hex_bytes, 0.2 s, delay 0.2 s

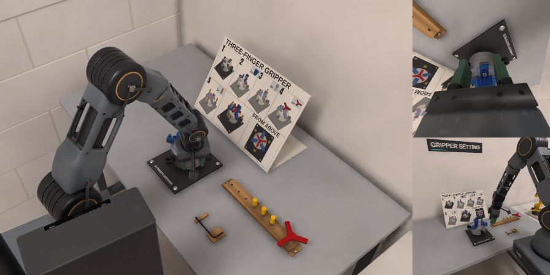R -54 1033 904, -5 98 19, -97 0 -24, 45. Base. Camera 1162, -1 72 70, 100 1 0

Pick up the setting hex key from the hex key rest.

9E68308297686066F54A2800800800
